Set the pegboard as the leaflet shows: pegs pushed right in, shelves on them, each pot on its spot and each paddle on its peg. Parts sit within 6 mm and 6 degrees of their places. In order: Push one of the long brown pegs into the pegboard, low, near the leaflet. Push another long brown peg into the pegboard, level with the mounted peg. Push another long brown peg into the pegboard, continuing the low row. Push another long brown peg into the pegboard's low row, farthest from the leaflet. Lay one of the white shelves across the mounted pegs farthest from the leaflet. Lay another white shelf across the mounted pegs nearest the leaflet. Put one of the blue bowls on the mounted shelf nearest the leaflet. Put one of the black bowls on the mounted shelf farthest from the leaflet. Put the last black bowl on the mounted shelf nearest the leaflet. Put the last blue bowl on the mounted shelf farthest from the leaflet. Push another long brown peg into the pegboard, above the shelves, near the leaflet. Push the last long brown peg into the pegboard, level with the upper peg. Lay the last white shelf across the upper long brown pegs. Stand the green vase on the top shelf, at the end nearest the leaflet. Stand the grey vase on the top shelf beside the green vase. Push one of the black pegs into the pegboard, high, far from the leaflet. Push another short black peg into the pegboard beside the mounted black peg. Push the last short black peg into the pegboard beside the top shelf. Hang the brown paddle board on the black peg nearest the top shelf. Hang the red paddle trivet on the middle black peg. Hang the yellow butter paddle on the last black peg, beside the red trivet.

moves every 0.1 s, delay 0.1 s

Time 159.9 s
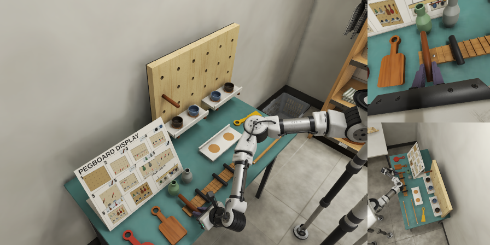C544 R519762379450571549570500572017e576691431

R518465519
R521465528501501500500
R521467535
R516470541e511471540
R512473545e513462539
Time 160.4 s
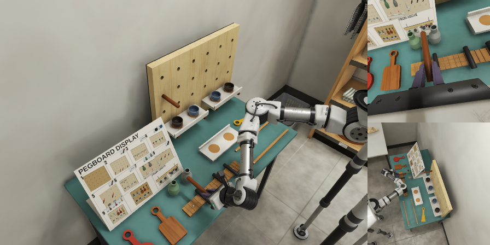C544 R529745392450571549570500572017e578681447

R508475548e518465542
R507477550e524475544
R506477551e528479543
R506477550e531478542
R507477550e534479539
